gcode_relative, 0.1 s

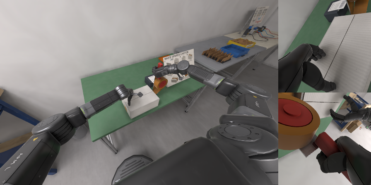R 582 -392 276, 98 5 -18, -13 89 -45, 0, tips 35 59 92, 18 31 79, 6 31 77, -8 26 75, -19 30 72. L 501 -155 118, 1 0 -100, -86 51 -1, 80, tips 16 1 124, 21 -94 125, 4 -95 125, -12 -95 122, -28 -96 106. Base. Head -24 47. Camera 63 -36 688, 62 -27 -74, -41 -91 0

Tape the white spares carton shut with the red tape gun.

T1 G91 G1 X1.5 Y0.1 Z8.0 A-0.7 B0.1 C-0.2 S0.0
T2 G91 G1 X0.0 Y0.0 Z0.0 A0.0 B0.0 C0.0 S80.8
T2 M100 (middle) 1.0 0.0 0.5
